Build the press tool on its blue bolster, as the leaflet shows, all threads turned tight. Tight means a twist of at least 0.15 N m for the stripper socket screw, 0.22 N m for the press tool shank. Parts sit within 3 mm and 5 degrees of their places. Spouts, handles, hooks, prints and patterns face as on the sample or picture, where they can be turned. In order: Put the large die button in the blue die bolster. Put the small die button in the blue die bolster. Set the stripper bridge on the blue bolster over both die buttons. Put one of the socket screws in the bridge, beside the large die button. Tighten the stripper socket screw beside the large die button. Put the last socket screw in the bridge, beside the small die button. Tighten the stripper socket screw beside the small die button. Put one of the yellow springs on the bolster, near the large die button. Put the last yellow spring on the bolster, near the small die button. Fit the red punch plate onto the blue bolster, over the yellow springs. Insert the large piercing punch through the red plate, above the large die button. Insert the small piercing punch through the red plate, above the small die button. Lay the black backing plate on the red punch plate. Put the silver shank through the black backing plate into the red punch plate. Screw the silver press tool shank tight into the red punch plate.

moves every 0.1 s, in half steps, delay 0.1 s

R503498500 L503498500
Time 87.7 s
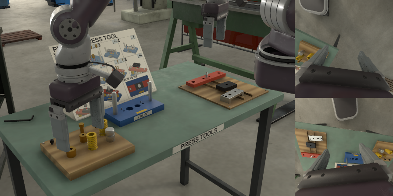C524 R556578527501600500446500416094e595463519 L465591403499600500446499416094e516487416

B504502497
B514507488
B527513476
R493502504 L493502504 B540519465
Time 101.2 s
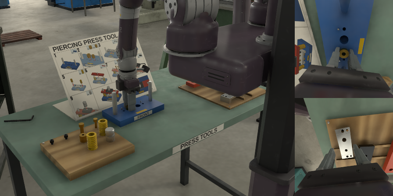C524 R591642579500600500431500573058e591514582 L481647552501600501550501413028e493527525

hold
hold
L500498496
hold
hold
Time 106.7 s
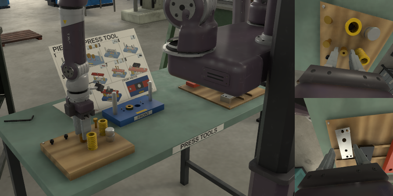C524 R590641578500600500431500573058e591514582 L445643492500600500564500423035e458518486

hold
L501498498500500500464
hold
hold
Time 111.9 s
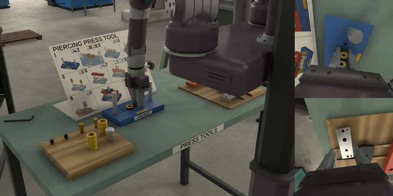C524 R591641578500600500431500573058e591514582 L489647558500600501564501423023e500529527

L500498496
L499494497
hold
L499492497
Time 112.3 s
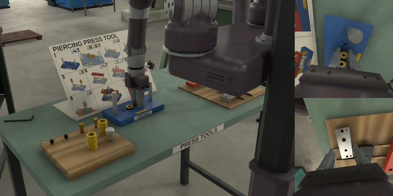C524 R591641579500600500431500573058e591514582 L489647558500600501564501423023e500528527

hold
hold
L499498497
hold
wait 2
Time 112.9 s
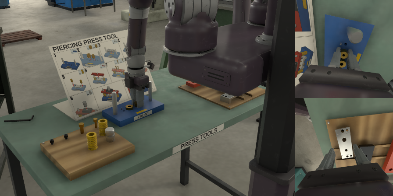C524 R591641579500600500431500573058e591514582 L489647558500600501564501423023e499529527

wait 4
L499498497500500500510
L499498497500500500509
hold
hold
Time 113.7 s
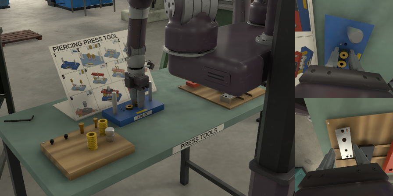C524 R591641579500600500431500573058e591514582 L489647558500600501564501423032e499529527

L501496498
L501484498
L500472496
L499472495499498502500
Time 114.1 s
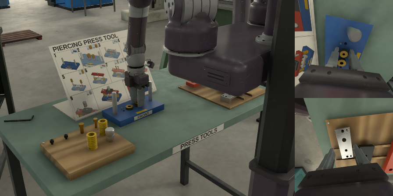C524 R591641579500600500431500573058e591514582 L489644558500600501564501423032e500526527

L499480495
L499490497
hold
hold
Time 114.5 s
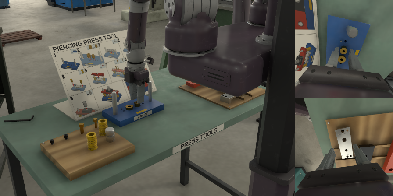C524 R591641579500600500431500573058e591514582 L489642558500600500565501424032e500523526

L499498497500500500468
hold
hold
L501498498
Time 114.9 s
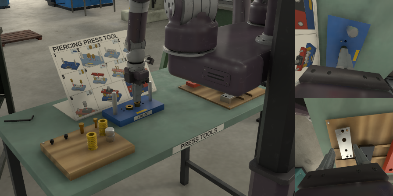C524 R591641579500600500431500573058e591514582 L488642558500600500565500424000e500523526

L501500498
L501508498
L499514497
L499518497
L499518497
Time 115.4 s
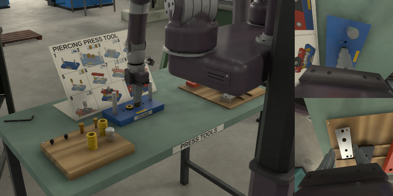C524 R591641579500600500431500573058e591514582 L489644558500600500565500424000e500525527

L498524496
L498528496
hold
hold
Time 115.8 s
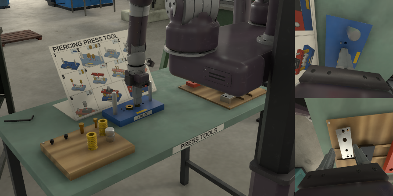C524 R591641578499600500431500573058e591514582 L489645558500600501565501424000e500527527

L498516496
L498508496500500500534
L498494496
L499482497
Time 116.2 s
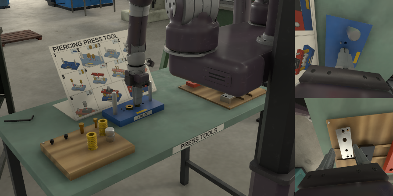C524 R591642579500600500431500573058e591514582 L489645558500600501565501424032e500526527

L501474498
L502480497
L500488496
hold
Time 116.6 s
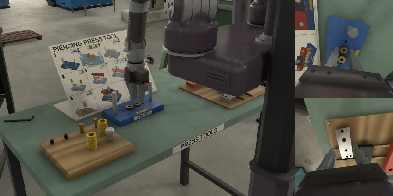C524 R591641579500600500431500573058e591514582 L489641558500600501565501424034e500523526

hold
hold
hold
hold
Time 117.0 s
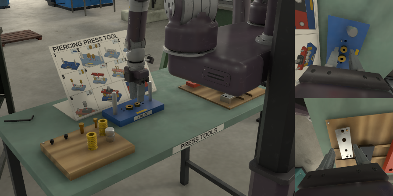C524 R591641579500600500431500573058e591514582 L488641558500600500565501424034e500523526

hold
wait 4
R497506498
R492514498
R489524498
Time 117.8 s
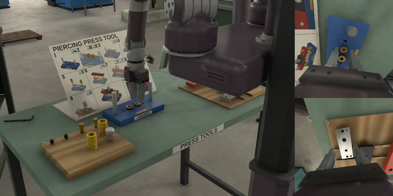C524 R590643578500600500431500573058e590516582 L489641558500600500565501424034e500523526

R489530498
R494528499
R499518497
R499508497
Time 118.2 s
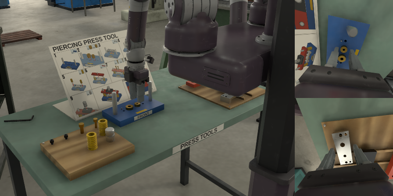C524 R588649579500600500431500573058e589522584 L488641558500600500565501424034e500523526

L500498496
hold
R499498497500500500460
R501498498500500500460
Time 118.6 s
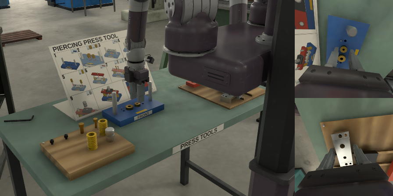C524 R588649579500600500431500573058e588522584 L488641558500600500565501424034e500522526

R501498498500500500460
R501498498500500500490
R499498497502500501490
R499498497502500501490
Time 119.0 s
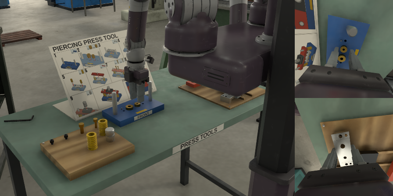C524 R588649579500600500431500573044e589522584 L488641558500600500565501424034e500523526

hold
R499498497501500498500
hold
hold
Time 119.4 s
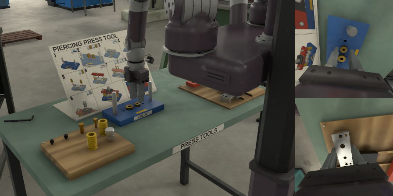C524 R588649579500600500431500573044e588522584 L488641558500600500565501424034e500523526

hold
hold
R501486498 L499490490
R499474497 L497482477500500500491
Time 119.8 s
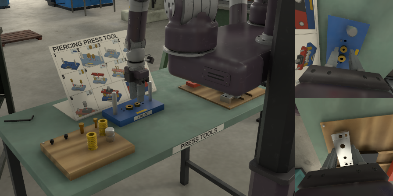C524 R589649579500600500431500573044e588522583 L488641557500600500565501424034e500522526

R498454496 L492476455
R491438492 L486472431500498500500
R466442479 L478472409500496500500
R439456465500502500500 L471476401500496500500
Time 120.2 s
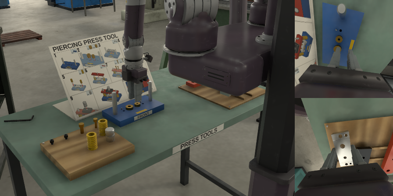C524 R586638577500600501431500573044e585511580 L486635544499600501566501425025e495513521

R418474455 L464478398498496499500
R406486450 L457478401
R406492447499502502500 L452478405498496499500
R407494448 L447478410
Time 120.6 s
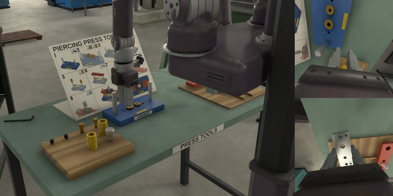C524 R567635567501600501433500574044e564508571 L476631524500600501568501426025e485505511

R407494448 L440478414500496500500
R405494449 L434480420
R402494453 L426480425500496500500
R401494459499502502500 L419482430
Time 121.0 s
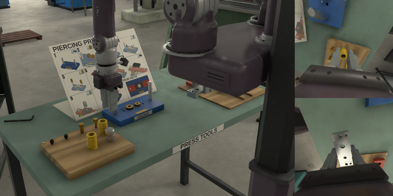C524 R547634557501600501433500574044e546507557 L462627506500600501570501428025e473501497

R401492463e441500448 L414486438498496499500e470494461
R399492469e444500454 L409490445
R398494475499502502500e448504462 L402496453500496500500e473506467
R393494484e462508463 L399502458e455524454
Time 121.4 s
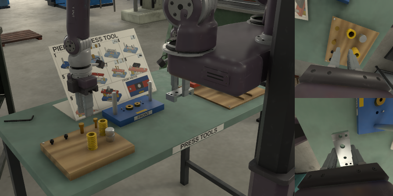C524 R526634550500600500434500575044e534507547 L443625495500600500571500430025e463501484

R392492493e469514467 L401516463499496502500e456538461
R393490498 L405528471499496502500e457554471
R397494508501502503500 L425546480
R398494518501502503500 L446556488499498502500
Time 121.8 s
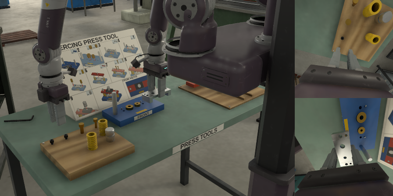C524 R503633550501600500435500576044e528511541 L424631488501600500573499432025e455512478

R412498521 L473548495
R427502524 L491530499
R452506518 L499514502501500503500
R475508511
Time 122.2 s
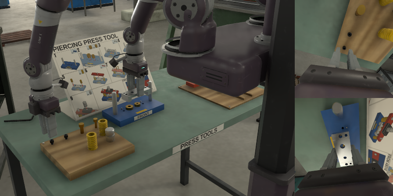C524 R486635554500600500435500576044e524519542 L420639488501600500573499432025e452520477

R492504505 L503498499
hold
R502494501500502500500
hold
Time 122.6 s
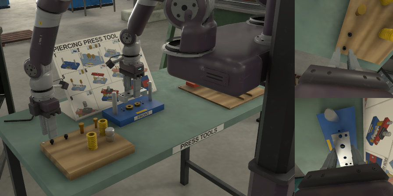C524 R485636555500600500435500576044e523521542 L420639488500600500573500432025e452520477

hold
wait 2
L504496500
R504494500 L505496503
hold
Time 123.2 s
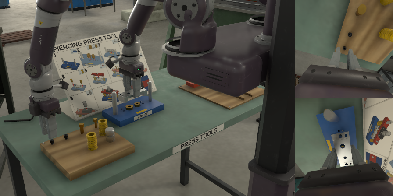C524 R485636555500600500436500577044e523521542 L420639488500600500573500432025e452520477

hold
hold
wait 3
R503504495
R505516489
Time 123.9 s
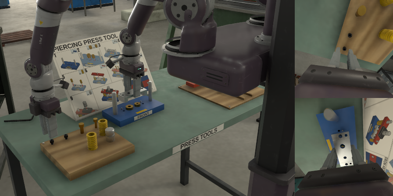C524 R485636555500600500436500577044e523522542 L420639488500600500573500432025e452520477

R506524487
R505524489
R504520493
R504516498
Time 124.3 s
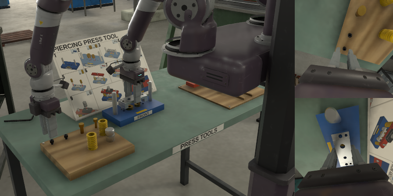C524 R486642552500600500436500577044e522527541 L420639488500600500573500432025e452520477

R504516500
R504516500
R504518498
R504518498
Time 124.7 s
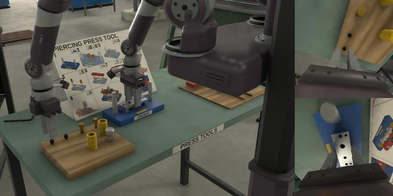C524 R486645552500600500436499577044e522530541 L420638488500600500573500432025e452520477

R504516498
hold
R504510498
R504504498 L500498500
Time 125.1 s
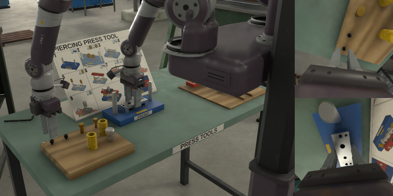C524 R486646552500600500436500577044e522530541 L420639488500600500573500432025e452521477

R504500498
R504494498
hold
hold
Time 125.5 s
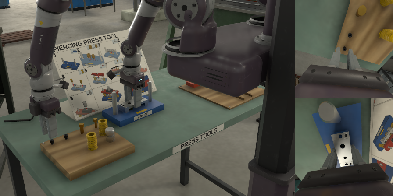C524 R486646552500600500436500577044e522530541 L420639488500600500573500432025e452520477

L505502499
L505510499
L505520499
L504526498
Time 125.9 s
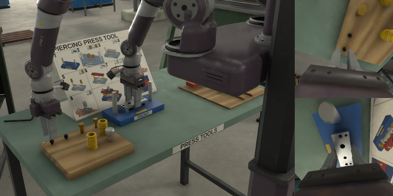C524 R486645552500600500436500577044e522529541 L420641488500600500573500432025e452523477

L504522498
L504514498
L503504499
hold
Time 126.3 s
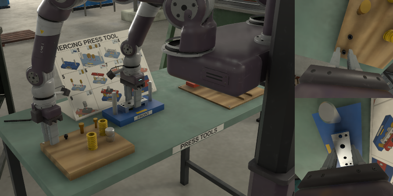C524 R486645552500600500436500577044e522529541 L420645488500600500573500432025e452526477

L503498499500500500475
hold
hold
hold
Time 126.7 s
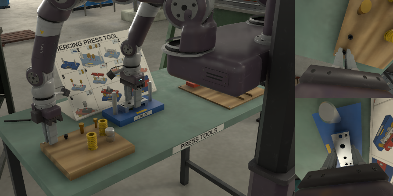C524 R486645552500600500436500577044e522529541 L420645488500600500573500432012e452526477

hold
hold
R503496499499498502510
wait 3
R504494500 L503490502
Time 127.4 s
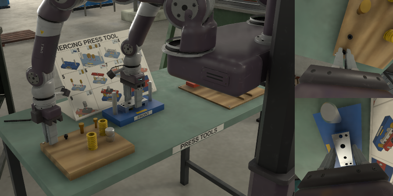C524 R486645552499600500435500576054e522529541 L420645487500600500573500432012e452526477

R504482500 L503480502
R504466500 L503462499
R508450502 L503444499
R523448516500500500510 L511436513500496500500
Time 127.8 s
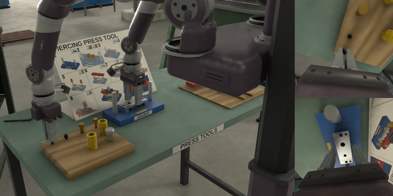C524 R486640553499600500435500576054e523523541 L420640488500600500573500432012e453519477

R545458537 L523438540500486500500
R565474556499502497500 L535448566500478500500
R575492565 L544464585500474500500
R580500569 L546474594500470500500
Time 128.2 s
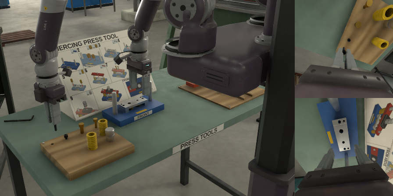C524 R496633561500600500436500577064e529515549 L425628498499600500581501441012e459510486

R582504569 L547480596500468500500
R582504569 L547480596501468498500
R582504569502502501500 L551482594501468498500
R582504569 L556482593500468500500
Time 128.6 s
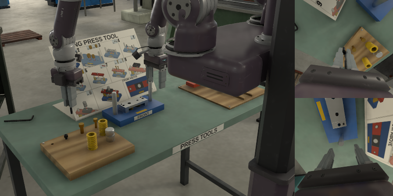C524 R512634576500600499436500577064e538513561 L435624518500600500592500461012e467508498

R584504570 L565480589502468501500
R582504569 L572480581502468501500
R582504569 L581482570501468498500
R582504569 L589482558501468498500
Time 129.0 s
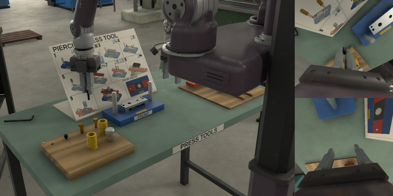C524 R529635591499600499437500577064e550513573 L449620537499600499599501484012e478505509

R582504569501502498500 L597484545501468498500
R582504569 L598494531500470500500
R582504569 L590508517500474500500
R581504570 L565528509501480498500
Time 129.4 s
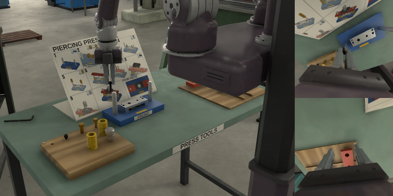C524 R546636605499600499438500578064e563515582 L469618546499600500600501507012e490502515

R582506569 L532552501501490498500
R575508565 L509558496
R566510557 L499542497
R551512543501502498500 L499524497
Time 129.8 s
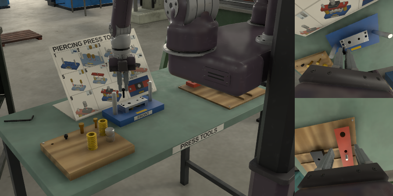C524 R563638620499600499437500578064e575520589 L476628547500600499599500514012e491510519

R534512525
R517510510 L500500496
hold
L499498497500498500500
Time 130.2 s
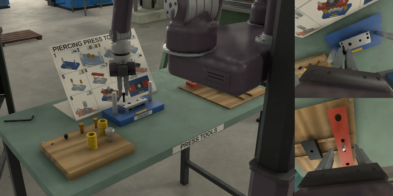C524 R569641625499600499438500579064e578523591 L476630547500600500599500514012e491511519

L499498497
hold
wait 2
R498498496 L498500496
hold
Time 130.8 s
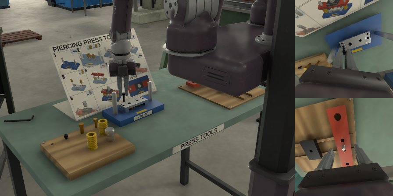C524 R569641625499600499438500579064e578523591 L476631547500600500599500514012e491511519

R498498496 L499498495
hold
hold
hold
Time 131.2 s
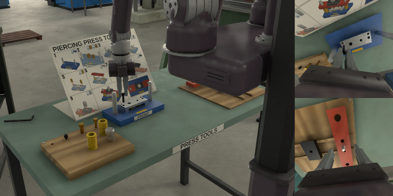C524 R568641625499600499438500579064e578523591 L476631547500600500599500514012e491511519

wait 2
L499506497502500501500
L499514497503500502500
L499516497
L499518497
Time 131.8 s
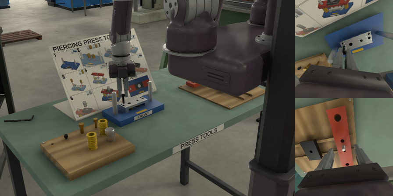C524 R568641625499600499438500579064e578523591 L476633547499600501599501514012e490513519

L499522497
L499524497
L499524497
L499520497
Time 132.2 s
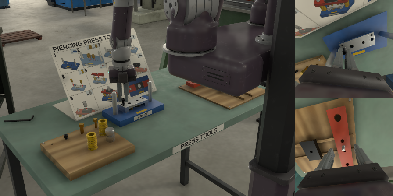C524 R568641625499600499438500579064e578523591 L475638547499600501599501514012e490518520

L500512496
hold
hold
L499500497502546501500
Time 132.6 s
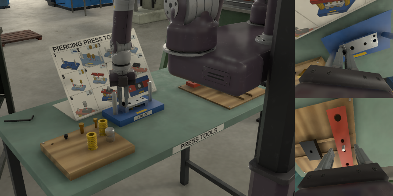C524 R568641625499600499438500579064e578523591 L475640547499600501599501514012e490519520

L499500497502590501500
L499500497500608500500
L499500497499608502500
L501500498499608502500
